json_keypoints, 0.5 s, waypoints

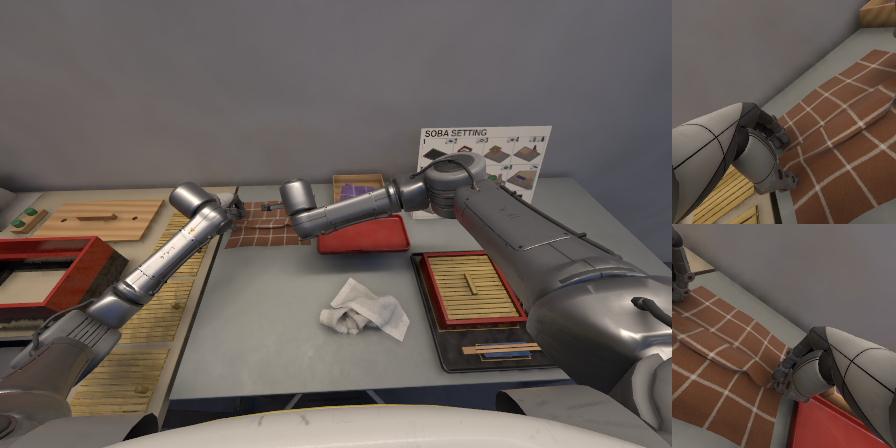R 656 84 862, 1 2 -100, 100 -4 1, 0, tips 17 44 134, 25 56 136, 6 55 135, -11 51 131. L 669 307 847, 1 0 -100, -100 5 -1, 45, tips 14 -20 134, 25 -82 135, 7 -81 135, -11 -82 131. Base. Head -3 50. Camera 133 -2 1453, 64 -3 -77, -5 -100 0
{"right": {"points": [654.3, 81.5, 981.5, 645.7, 84.1, 861.5, 665.6, 83.3, 861.7], "thumb": [17.5, 43.9, 133.9], "index": [25.4, 56.4, 135.7], "middle": [6.0, 55.4, 134.9], "ring": [-11.2, 51.1, 131.0]}, "left": {"points": [667.0, 306.4, 967.1, 636.0, 308.2, 846.6, 701.4, 305.1, 847.5], "thumb": [13.5, -19.9, 134.2], "index": [24.7, -81.7, 135.0], "middle": [6.9, -81.4, 135.1], "ring": [-11.2, -82.3, 131.2]}, "base": [0.0, 0.0, 0.000], "head": [-0.051, 0.873]}

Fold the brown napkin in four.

{"right": {"points": [653.8, 81.0, 973.1, 645.8, 83.6, 853.0, 665.8, 82.6, 853.3], "thumb": [18.4, 56.4, 129.6], "index": [23.0, 47.3, 132.6], "middle": [6.2, 52.0, 133.5], "ring": [-11.3, 51.0, 131.0]}, "left": {"points": [667.1, 306.9, 959.4, 635.9, 308.7, 838.9, 701.7, 305.7, 839.9], "thumb": [13.7, -19.4, 134.1], "index": [24.7, -81.8, 134.9], "middle": [6.9, -81.0, 135.1], "ring": [-11.2, -82.6, 131.2]}, "base": [0.2, -0.1, 0.000], "head": [-0.050, 0.873]}
